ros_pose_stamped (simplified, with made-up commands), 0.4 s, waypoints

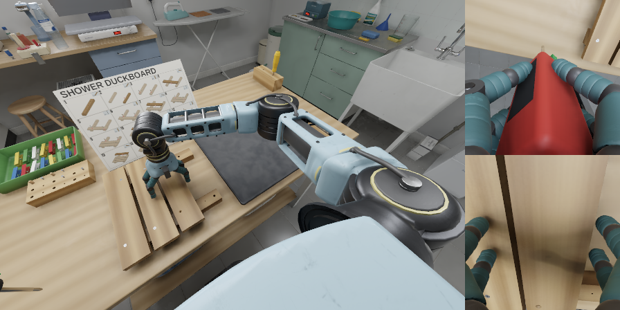R 463 -21 57, -3 9 -100, -1 -100 -9, 98, tips 18 -57 131, 19 57 131, -19 57 131, -19 -57 131. L 328 280 261, 0 0 -100, 20 -98 0, 15, tips 22 15 129, 19 -16 130, -19 -15 129, -19 18 130. Base. Head -34 52. Camera 117 -40 554, 52 -35 -78, -56 -83 0
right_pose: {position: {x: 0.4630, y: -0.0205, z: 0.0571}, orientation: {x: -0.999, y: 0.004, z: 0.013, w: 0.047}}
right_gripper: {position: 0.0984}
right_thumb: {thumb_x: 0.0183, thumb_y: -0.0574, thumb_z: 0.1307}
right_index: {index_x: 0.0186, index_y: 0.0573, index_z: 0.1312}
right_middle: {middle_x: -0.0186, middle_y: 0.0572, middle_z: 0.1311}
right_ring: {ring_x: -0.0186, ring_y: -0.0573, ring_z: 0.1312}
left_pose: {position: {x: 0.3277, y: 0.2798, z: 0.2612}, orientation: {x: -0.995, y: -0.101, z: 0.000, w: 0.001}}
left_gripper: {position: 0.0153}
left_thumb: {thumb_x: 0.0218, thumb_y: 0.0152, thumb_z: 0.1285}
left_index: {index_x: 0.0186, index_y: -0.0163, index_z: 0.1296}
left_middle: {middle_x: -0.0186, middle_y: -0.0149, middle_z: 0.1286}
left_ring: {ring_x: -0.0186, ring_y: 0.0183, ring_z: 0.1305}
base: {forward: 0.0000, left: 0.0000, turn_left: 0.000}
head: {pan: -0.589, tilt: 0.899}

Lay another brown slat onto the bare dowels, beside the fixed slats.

right_pose: {position: {x: 0.4621, y: -0.0207, z: 0.0665}, orientation: {x: -0.999, y: 0.004, z: 0.013, w: 0.047}}
right_gripper: {position: 0.0989}
right_thumb: {thumb_x: 0.0183, thumb_y: -0.0575, thumb_z: 0.1308}
right_index: {index_x: 0.0186, index_y: 0.0574, index_z: 0.1311}
right_middle: {middle_x: -0.0186, middle_y: 0.0574, middle_z: 0.1310}
right_ring: {ring_x: -0.0186, ring_y: -0.0572, ring_z: 0.1313}
left_pose: {position: {x: 0.3276, y: 0.2798, z: 0.2622}, orientation: {x: -0.995, y: -0.101, z: 0.000, w: 0.001}}
left_gripper: {position: 0.0005}
left_thumb: {thumb_x: 0.0187, thumb_y: -0.0148, thumb_z: 0.1105}
left_index: {index_x: 0.0176, index_y: 0.0267, index_z: 0.0976}
left_middle: {middle_x: -0.0196, middle_y: 0.0281, middle_z: 0.0906}
left_ring: {ring_x: -0.0206, ring_y: -0.0267, ring_z: 0.0984}
